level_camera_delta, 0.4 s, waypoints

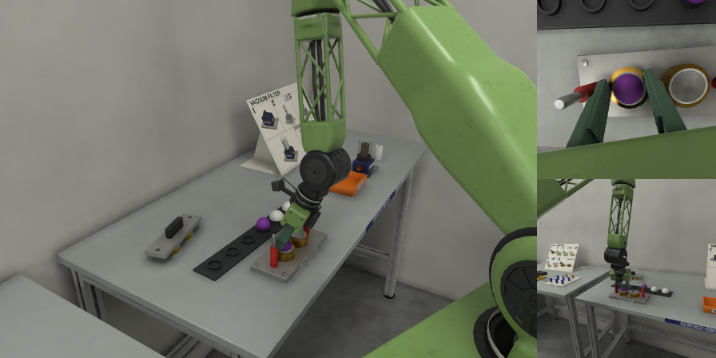R 29 562 860, -39 91 15, 36 0 93, 43. Camera 611, 0 41 91, 100 0 0

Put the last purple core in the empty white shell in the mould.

R499484503500501500500
